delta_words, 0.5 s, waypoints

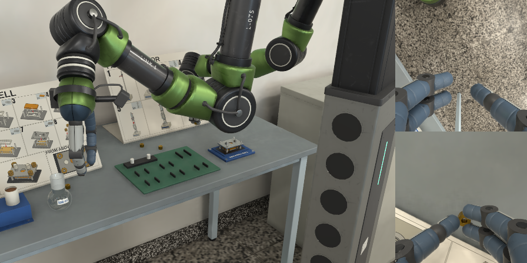R 11 624 1537, 0 100 0, -32 0 -95, 2, tips 0 -10 145, 12 11 146, -12 8 146. L -191 360 679, 0 100 0, 9 0 -100, 19, tips 0 19 146, 12 -17 146, -12 -17 146. Base. Camera 681, 1 40 92, 100 -2 0

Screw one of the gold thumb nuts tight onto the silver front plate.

R right 83 up 39 near 74 ccw 30 close 2t500508497i500494498m500494497 L right 1 tipaway 0 open 1t500500499i500500499m500500499 B500500500
